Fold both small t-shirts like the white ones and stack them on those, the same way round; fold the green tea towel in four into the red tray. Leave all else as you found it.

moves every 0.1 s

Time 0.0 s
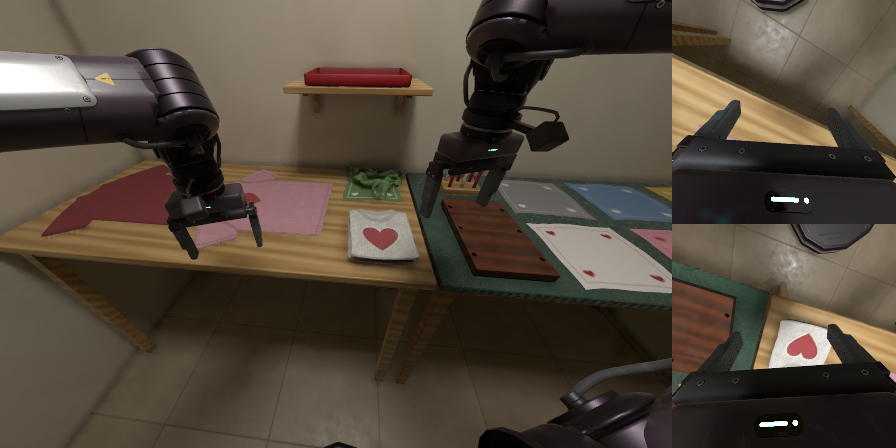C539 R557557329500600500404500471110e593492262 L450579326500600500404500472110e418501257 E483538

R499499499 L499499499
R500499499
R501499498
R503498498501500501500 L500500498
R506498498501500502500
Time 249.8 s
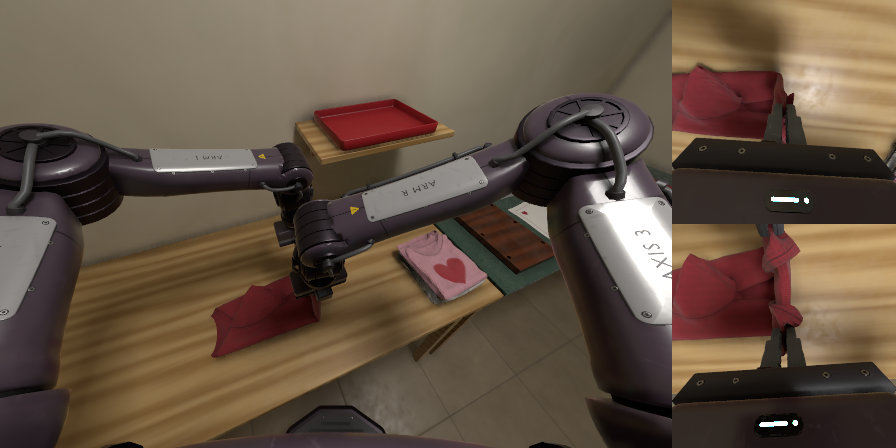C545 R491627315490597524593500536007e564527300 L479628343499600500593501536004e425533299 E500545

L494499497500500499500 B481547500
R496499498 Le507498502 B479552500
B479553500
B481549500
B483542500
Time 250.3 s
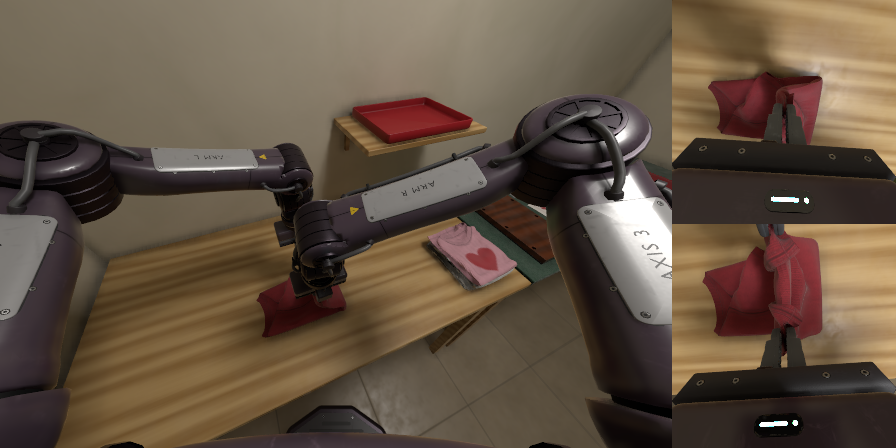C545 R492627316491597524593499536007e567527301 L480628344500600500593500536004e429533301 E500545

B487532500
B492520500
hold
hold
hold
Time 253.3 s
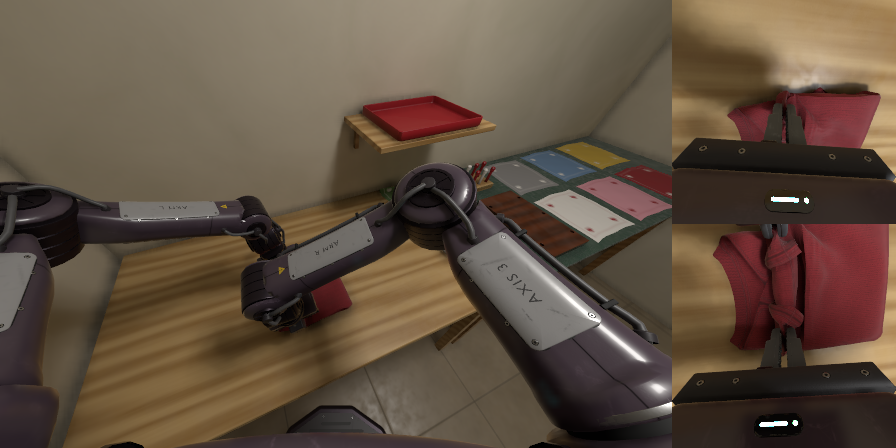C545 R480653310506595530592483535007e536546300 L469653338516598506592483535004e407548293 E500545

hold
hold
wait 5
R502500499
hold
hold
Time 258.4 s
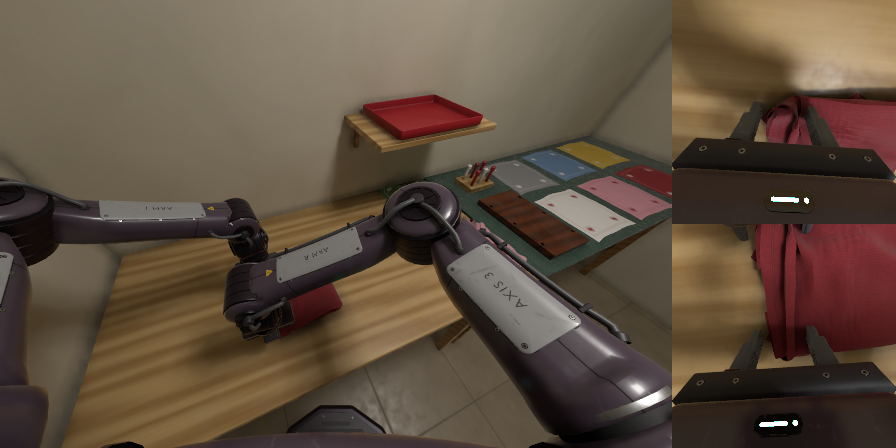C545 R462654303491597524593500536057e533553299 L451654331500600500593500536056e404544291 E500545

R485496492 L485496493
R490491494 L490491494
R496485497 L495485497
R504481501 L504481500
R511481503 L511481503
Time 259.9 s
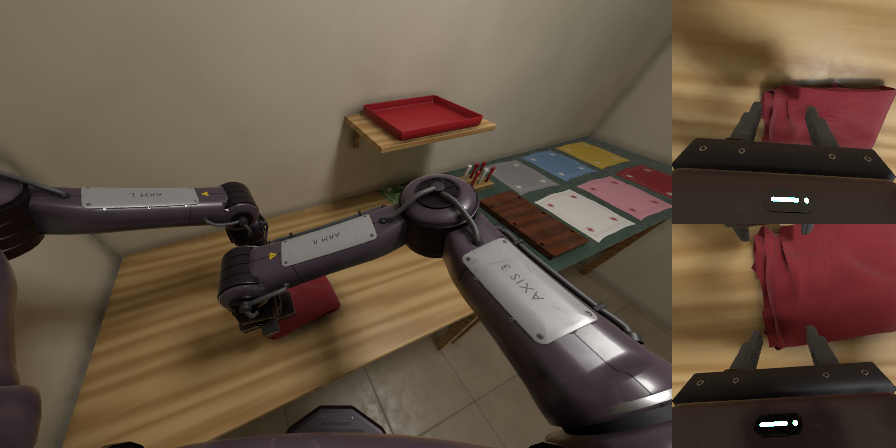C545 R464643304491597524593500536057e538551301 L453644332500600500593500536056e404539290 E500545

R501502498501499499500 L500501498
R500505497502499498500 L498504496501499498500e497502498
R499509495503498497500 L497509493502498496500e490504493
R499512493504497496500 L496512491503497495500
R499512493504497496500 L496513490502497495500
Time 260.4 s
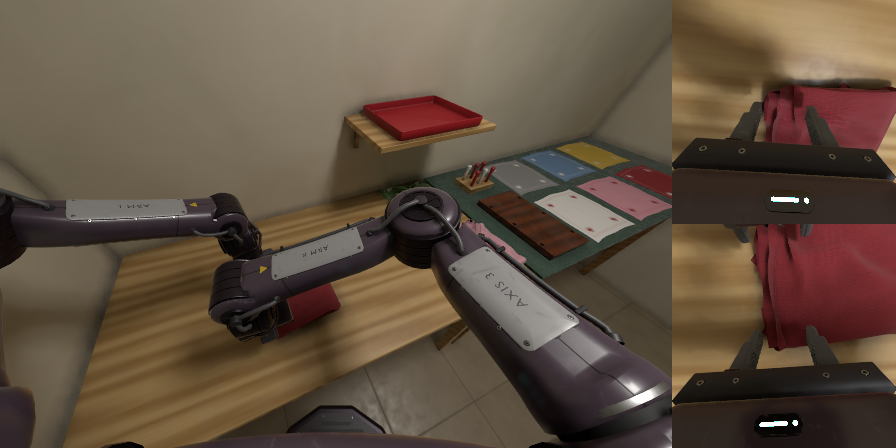C545 R464648302495596528592493539057e534555300 L452649329506600503592494539056e399541287 E500545

R499510494503497496500 L497511491502497496500
R500508496502498497500e492509496 L498508494502498497500
R501506497502499498500e495510497 L500505495501499497500
R500503497e497507498 L501503497
hold
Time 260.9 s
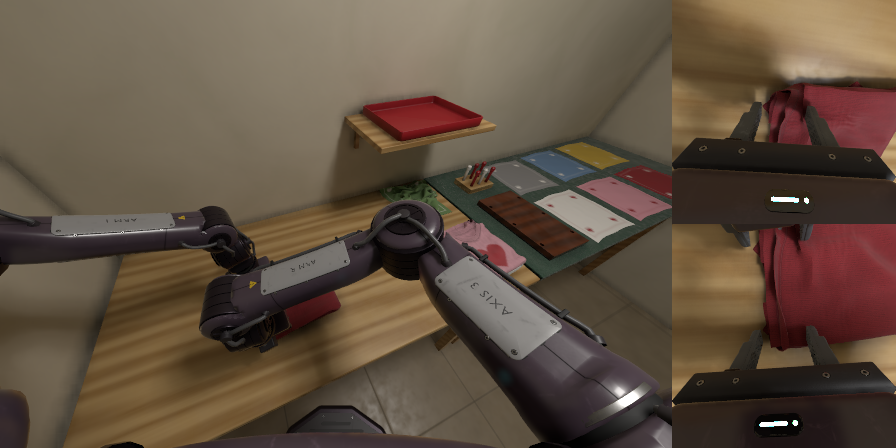C545 R463652301498595531590488541057e530559297 L451653327511599505590488541056e395545283 E500545

L500499499500499500500
hold
hold
R501502499 L500502499
R500507499e500509499 L500507499
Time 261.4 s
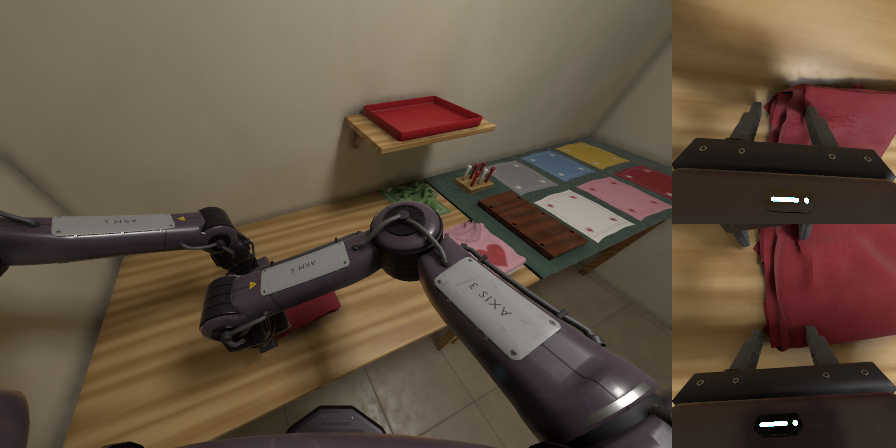C545 R463653301498595531590488541057e529559297 L450654327511599505590488542056e394545283 E500545

R500511499e500514498 L500510499
R501510499e501514498 L500511499
R501508499e501511499 L501508499e499510502
R501506499500499500492 L501506498500500500492e498512499
L500504498e500509500
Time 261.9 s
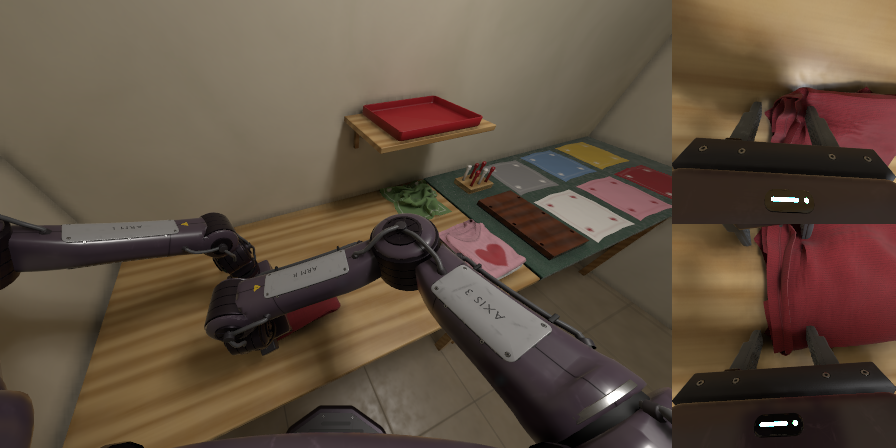C545 R463657301498595532590488542056e530565297 L450657328512599505590487542056e394549283 E500545

R502503500500500499488 L501504499500500500488
R503503500 L502504500
R504503501501500498484 L501504499500500500494
R505502502
R505502502501500498494 L501504498500500500497
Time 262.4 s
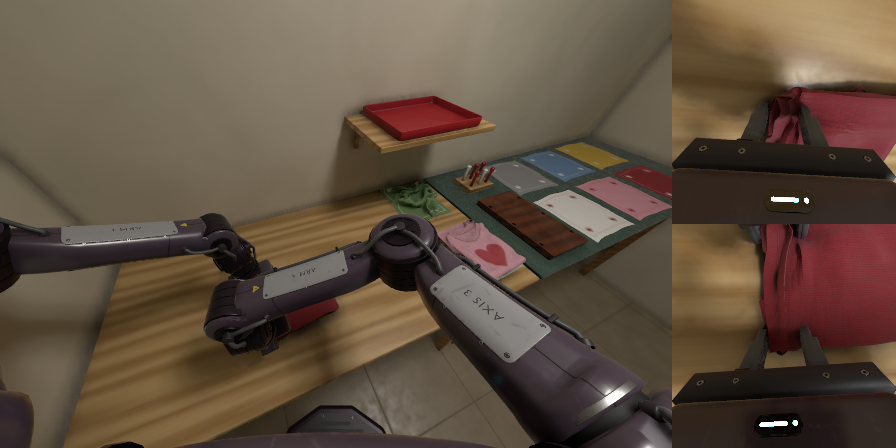C545 R463657301499595532590487542041e529565297 L451657329513599507590485542039e394550283 E500545

R506502502 L502504499
R505502502501500498497e501506499 L501504499500500500494
R505502502501500497500e500509498 L502504499
R505502501501500497495e499507498 L501504498500500500496
R506502502e499507498 L502504499500500499500
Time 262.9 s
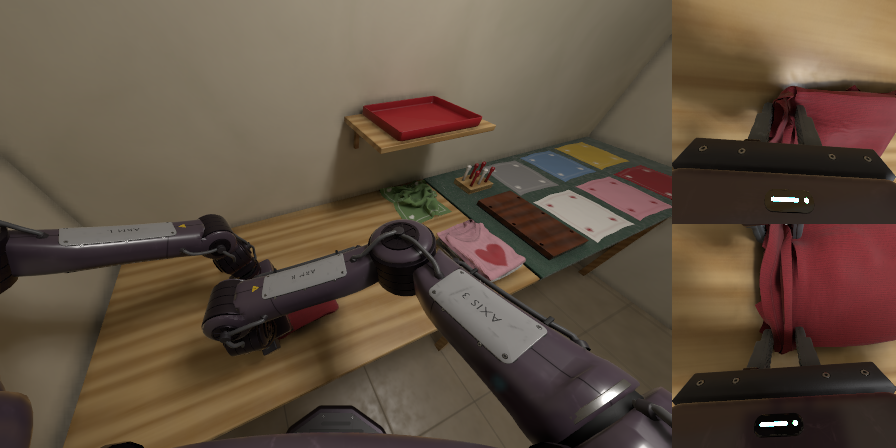C545 R464657302502594534589483542028e529567297 L453657329516598508589482541029e393550283 E500545

R505502502501500498495e500508498 L501504499500500499494
R505502502501501498500e499506498 L502504499500500499500
R503502501500500498496e498503498 L501504498500500499496
R503502501500500499500 L501504499500500498500
R502502500500500500495 L502504499501500498494
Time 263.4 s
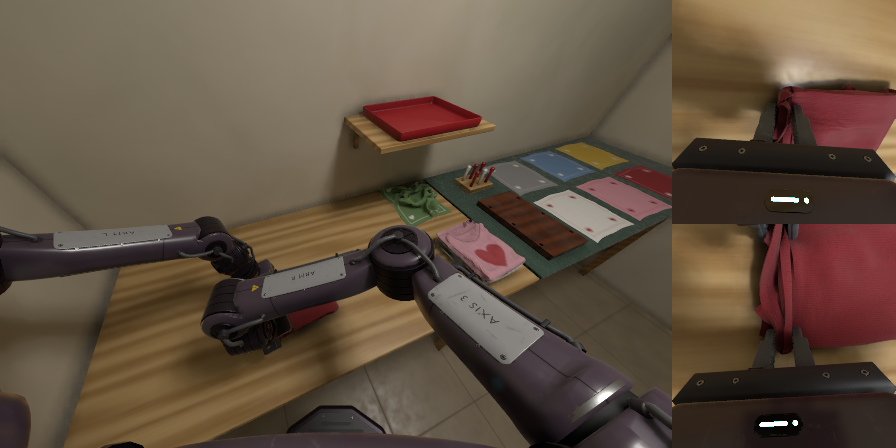C545 R466657302504594534589481541017e529569296 L454657330521597509588477541016e392551281 E500545

L502504499
R502502500500500499492 L501504499500500500492
R503502500500500499492 L502504499500500500492
R503502500500500500495e500497501 L502504500500499500495
R503502500500500501495e501495502 L502504500499500500495
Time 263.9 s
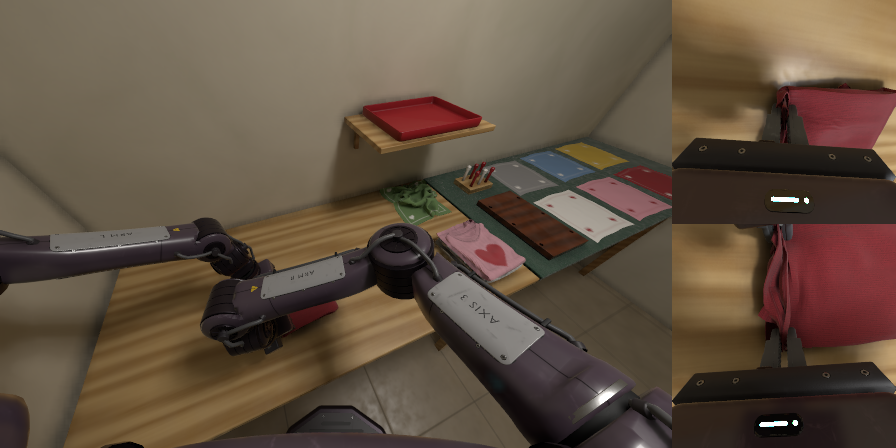C545 R466657303505594535589480541007e529568296 L455657330523597510588475541007e391551281 E500545

hold
L501504500500500501500
hold
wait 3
R502502500
R503498501 L501500499
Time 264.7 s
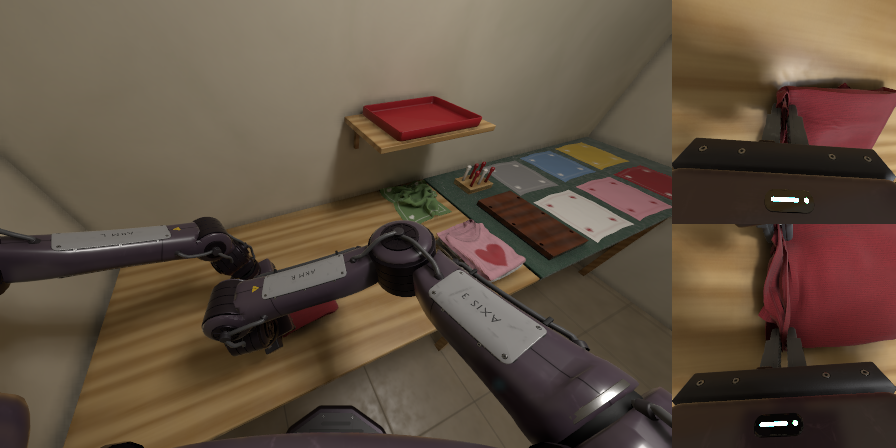C545 R466657303504594535589480541007e529567297 L455657330522597510588475540007e392551281 E500545

R504493501e500491502 L502494500
R504486501e500480504 L503487501500499501500
R505480500499500501500e504475506 L505481500499500502500
R507479500499500502500e509476507 L506478500499500503500
R508479501499500503500e510474506 L507478501499500503500
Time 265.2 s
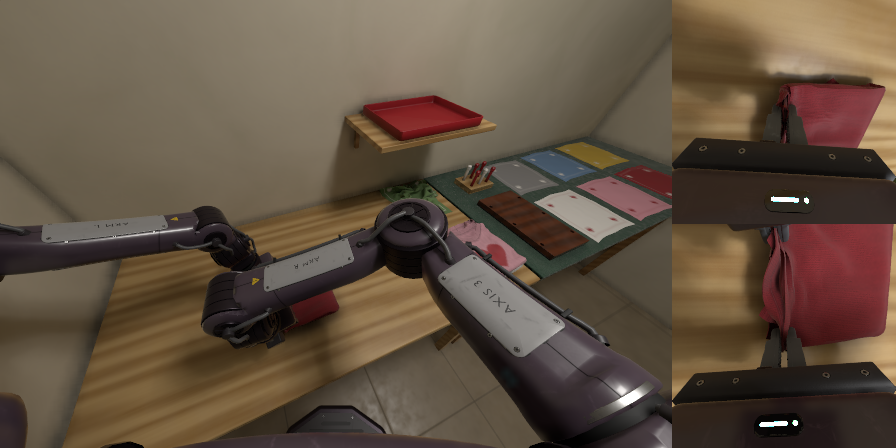C545 R469649303503594534589482541007e532557298 L456649330520598509589478541006e392547280 E500545

R508482502499500503500e510474506 L507481502499500503500
R507486502499500502500e508478503 L507485502499500503500
R506490502499500502500e506483502 L506489502499500502500
R505493501e505487501 L505493501
R503496500 L502496500
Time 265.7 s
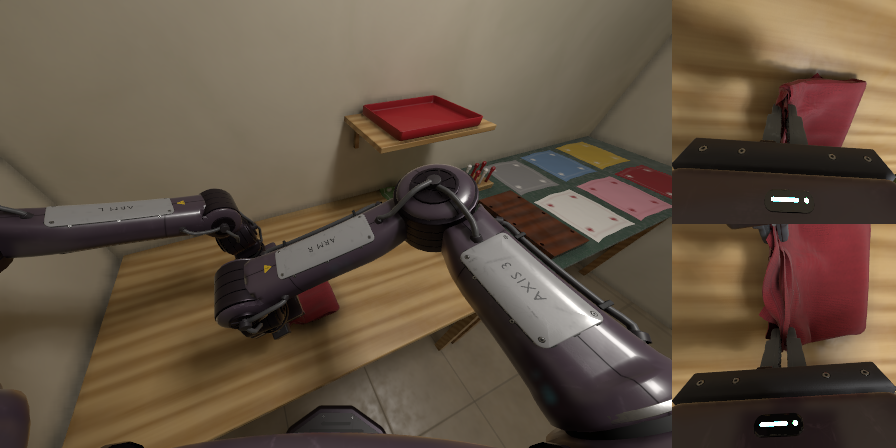C545 R472642304499595532590486542007e536546300 L459642331516598507589482541006e395544283 E500545

R501498499499500500500
hold
hold
hold
L501499499500500501500
R502497499 L502497499
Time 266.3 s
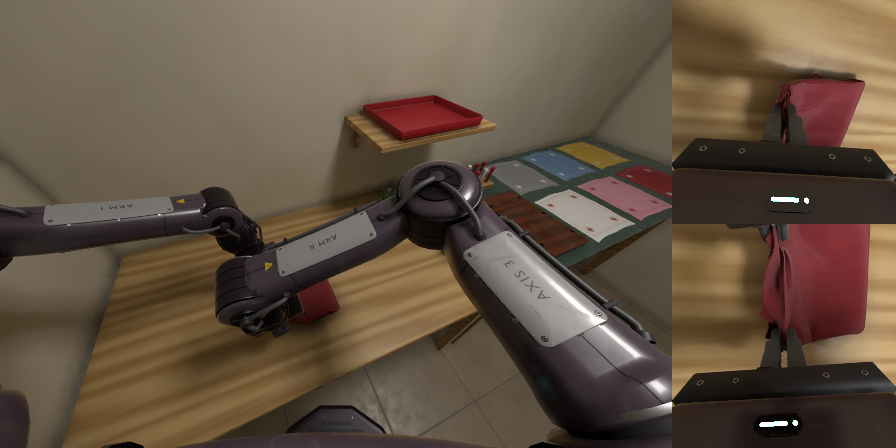C545 R472642305499595531590487542007e536545300 L459642331516599507589483541006e395543283 E500545

R505492501500500501500e506489501 L505492501500500501500
R509485503500500502500e511479501 L508485502499500502500
R514478504499500503500e521479503 L513478504498500503500
R518474506498500504500e532484505 L517473506498500504500
R520474508498500504500e535486504 L519472508499500504500
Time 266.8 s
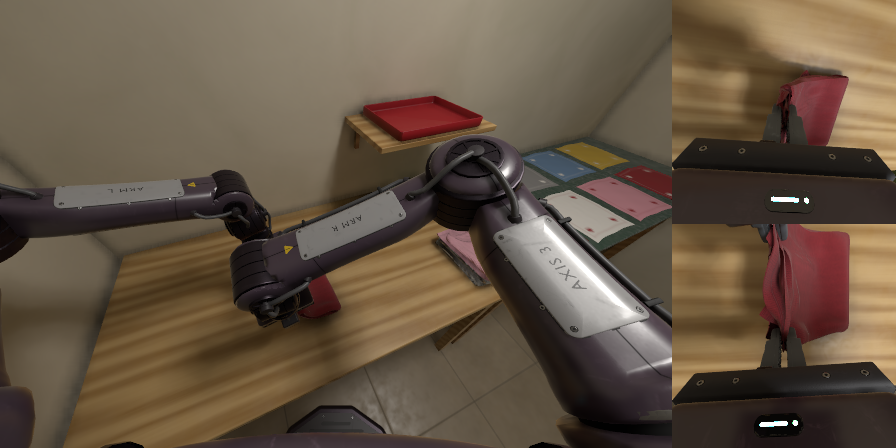C545 R477633307495595530590491542007e546537302 L465633333512599505590487542006e401539288 E500545

R520476508498500504500 L520475508499500504500
R521478508498500504500 L521476509498500504500
R522479510498500504500 L522478510498500504500e534484516
R524480511498500504500 L524479510498500504500e538479514
R525480511498500504500 L524479510498500505500e540478511
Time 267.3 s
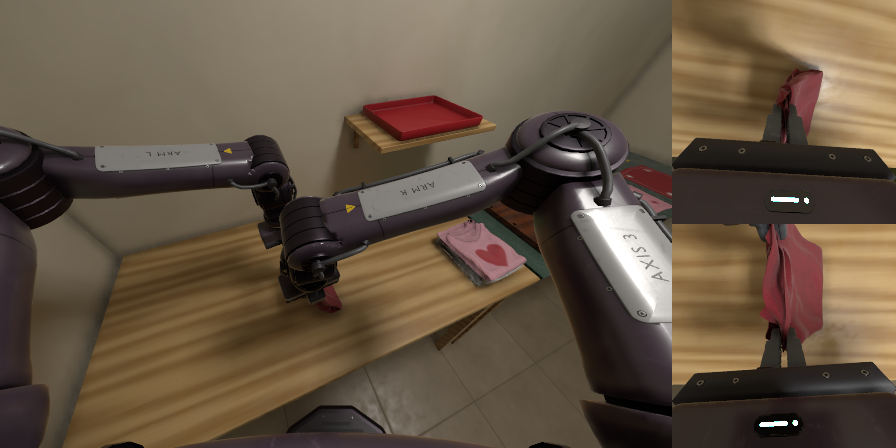C545 R489621313488596527591500542007e566531301 L476620339504600502591495542006e416530295 E500545

R526481509498499504500 L524479509498499505500e540479508
R526480508498498504500 L524478508499498504500e539480505
R526478508498497503500 L524477507499497503500e540480502
R525479508499496503500 L522478506499496503500e538483500
R523480506499495503500 L517479503499494503500e531486498
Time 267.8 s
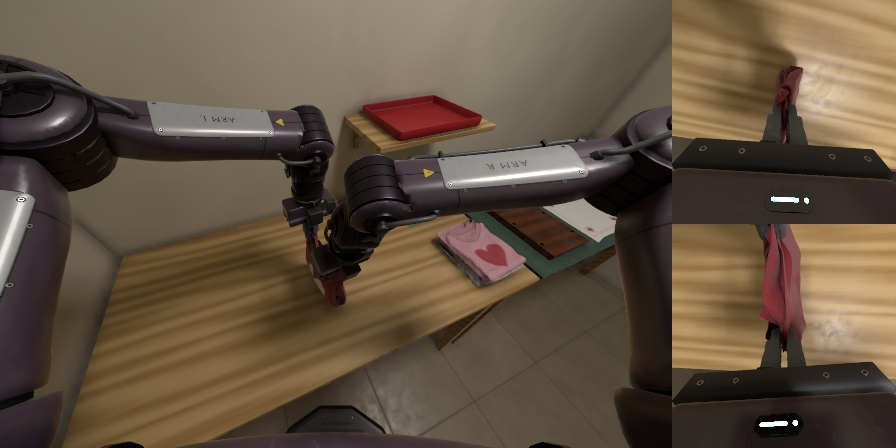C545 R502610318480595523588507546007e587528295 L488609344497600499589503546006e436518296 E500545

R521482504499493502500 L511480499499493502500e523487496
R519483500499489502500 L505482493499490501500e513489495
R517484496499487501500 L502484488499486501500e506490494
R517486493500486501500 L503485483499485501500e504489493
R516487491500485501500 L505486480499486501500e503488493
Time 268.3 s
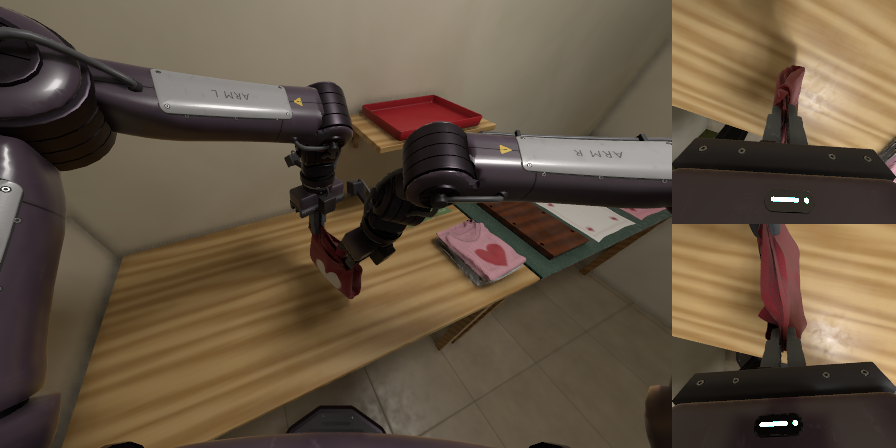C545 R513601318473595517577511563007e603527285 L492599340495600496577507564006e442511292 E500545

R516488489500485501500 L506487478499486501500e502489493
R515489489500486501500 L505489478499485501500e500492495
R513491490499486501500 L504491479499485501500e499493495
R511492491499485501500 L503492479499485501500e499493494
R510493491499485501500 L503493479499486500500e496495495
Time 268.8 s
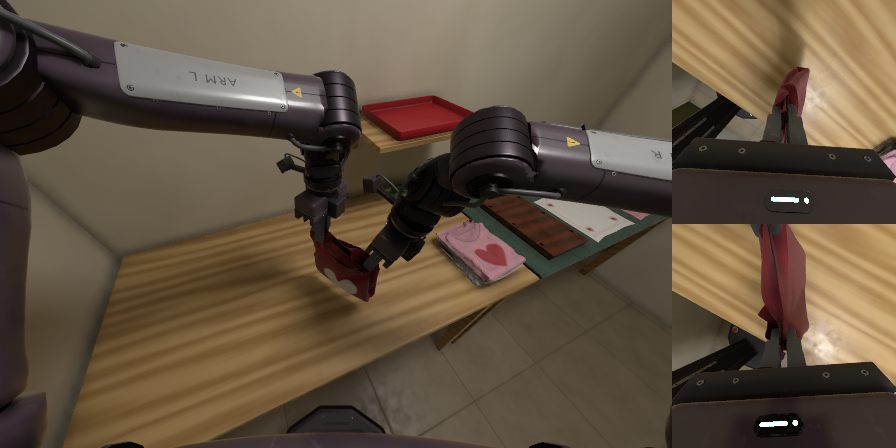C545 R521596313467594507556513582007e612528277 L495594329494600493556509582006e440505289 E500545

R510493490500485500500 L503493478499486500500e495494495
R510493490500485500500 L502493477499485500500e495493494
R509494490499485500500 L502493476499485500500
R509495490499486501500 L502494475499485500500
R508495491500486501500 L502495476499485501500e494497496
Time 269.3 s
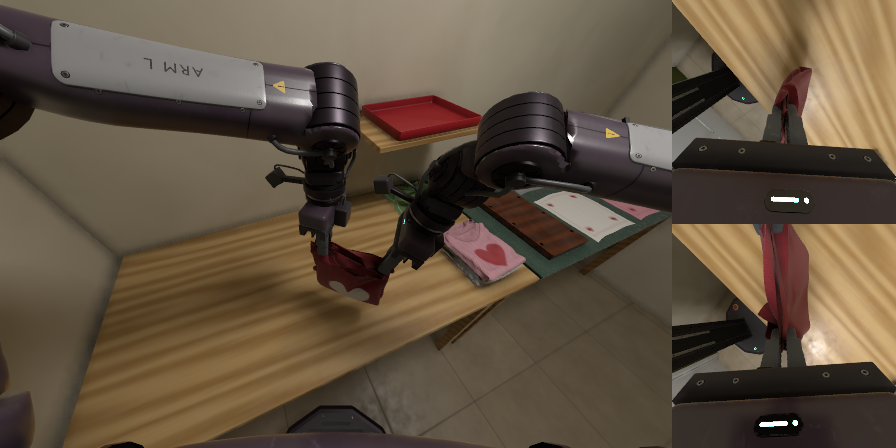C545 R527592308465594497531514594007e616528272 L497590317497599490531510594006e435503286 E500545

R507496490500485500500 L503496476498486501500e496494494
R507496489500485500500 L504496475499486500500e494498497
R506496489500485500500 L504497475499485500500e491503500
R505497490500485500500e499491497 L504497475499485500500e492504502
R505497490499486500500e498488496 L504497475499485500500e492505502
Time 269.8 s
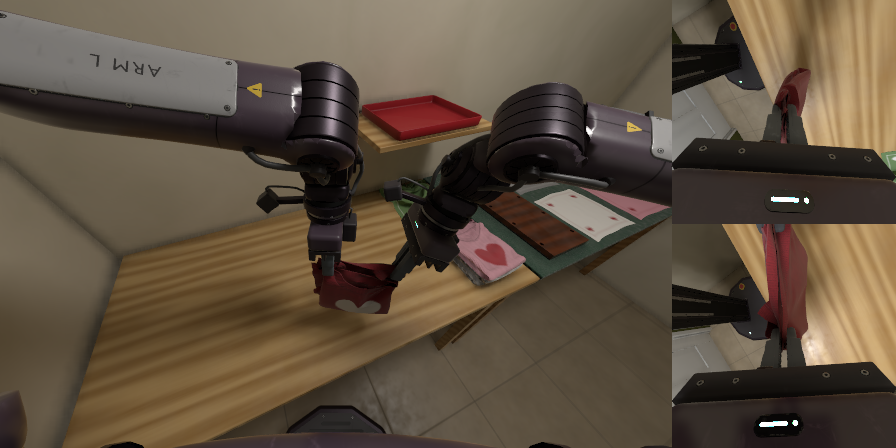C545 R531591303466593487503514599007e617526270 L500588303499599488504512599006e431502284 E500545

R505497490500486500500e498490497 L505497476499486500500e493505503
R504498491500487500500e497490498 L505498478499488500500e495505503
R503498492500490500500e496489498 L504498482499490500500e496504502
R502499494500493500500e497493499 L503499486499492500500e497503502
R501499495500495500500 L501499490499494500500
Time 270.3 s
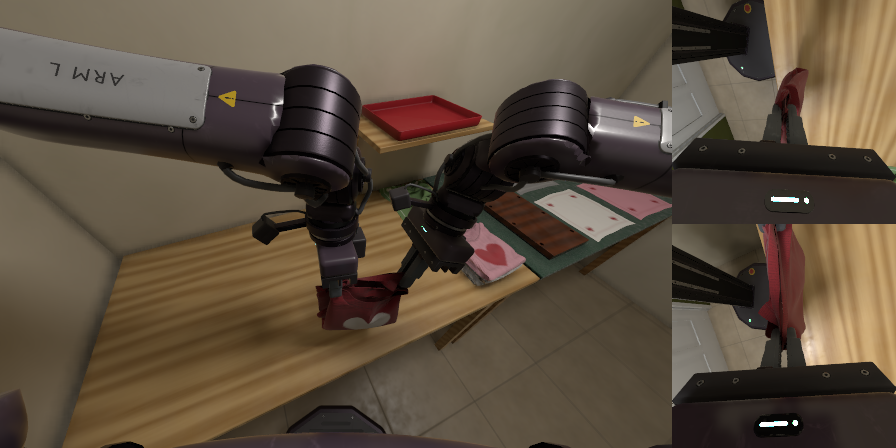C545 R534590299469593480482515597007e616521268 L503587293502599487482514597006e428504286 E500545

R500499497500497500500 L500500494
hold
L499499499
hold
hold
hold
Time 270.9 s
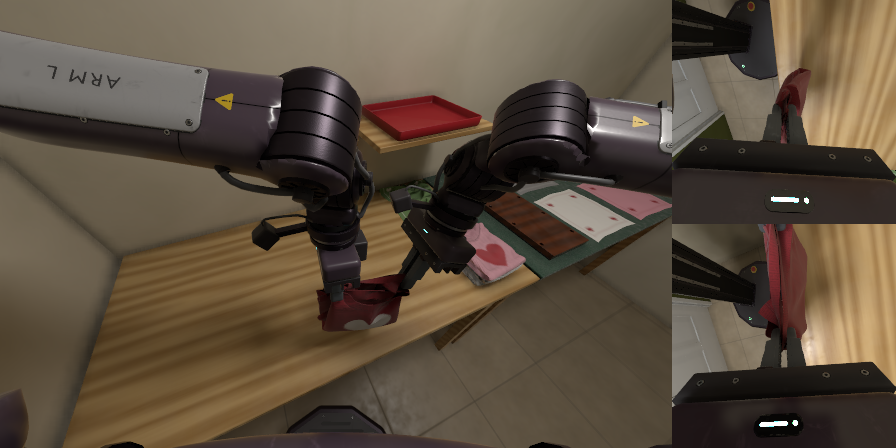C545 R534590299470593479480515597007e616521268 L503588292502599486480514597006e428504286 E500545

R498499499 L498500499
L497500498
R498499499
hold
L499499499
